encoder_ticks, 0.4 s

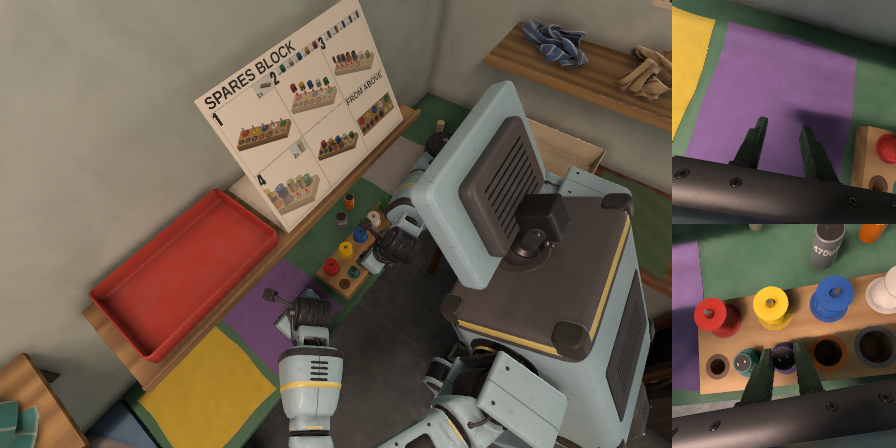R joints 128 4 -90 108 -117 97 103, 478 59 52, 50 -1 -87, -1 -100 1, 23. L joints 141 68 -100 122 73 -71 -127, 547 306 83, 50 -5 -86, -8 -100 1, 38. Torso joints 266. Base. Camera 235 456 969, 35 -41 -84, -82 -57 -6
3500,2090,1027,3275,719,3157,3216,23,3647,2816,914,3437,2884,1243,608,38,266,0,0,2048

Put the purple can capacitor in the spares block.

3500,2090,1027,3275,719,3157,3217,34,3647,2816,914,3437,2884,1243,609,38,266,0,0,2048
